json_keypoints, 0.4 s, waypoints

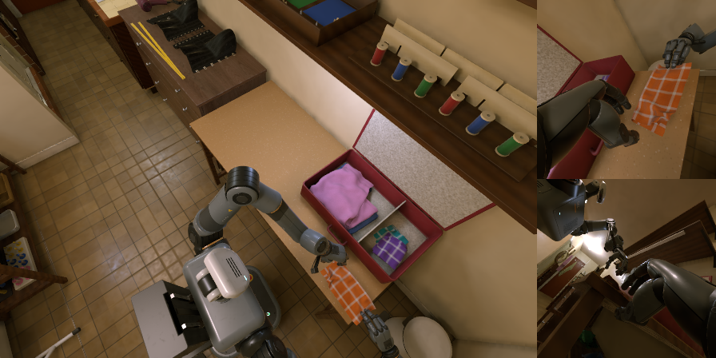R 484 -334 -7, 5 93 -35, 1 35 94, 35, tips 17 20 124, 26 72 125, 6 72 125, -13 40 67. L 463 -90 121, -3 -2 -100, -84 54 2, 44, tips 17 -16 124, 26 -77 125, 6 -77 124, -13 -41 67. Base. Camera 132 -133 1218, 24 40 -88, 86 -51 0
{"right": {"points": [477.1, -445.9, 34.8, 483.3, -343.4, -33.1, 483.8, -324.0, 18.5], "thumb": [16.9, 20.4, 123.7], "index": [25.8, 72.2, 124.6], "middle": [5.6, 71.9, 124.5], "ring": [-13.1, 40.0, 66.7]}, "left": {"points": [466.5, -87.8, 240.5, 436.1, -72.6, 121.1, 489.7, -107.4, 120.1], "thumb": [16.8, -16.2, 123.7], "index": [26.2, -76.6, 124.6], "middle": [5.6, -76.8, 124.2], "ring": [-13.1, -40.5, 66.7]}, "base": [0.0, 0.0, 0.000]}

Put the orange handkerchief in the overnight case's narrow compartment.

{"right": {"points": [476.3, -434.9, 44.3, 482.2, -332.1, -23.4, 482.6, -312.7, 29.5], "thumb": [16.9, 19.8, 123.8], "index": [25.8, 72.6, 124.7], "middle": [5.6, 73.3, 124.3], "ring": [-13.1, 39.9, 67.0]}, "left": {"points": [466.1, -87.6, 240.7, 435.5, -72.3, 121.3, 489.4, -107.3, 120.3], "thumb": [17.0, -16.3, 123.7], "index": [26.0, -77.1, 125.2], "ring": [-13.2, -40.5, 66.8]}, "base": [0.0, -0.1, 0.000]}
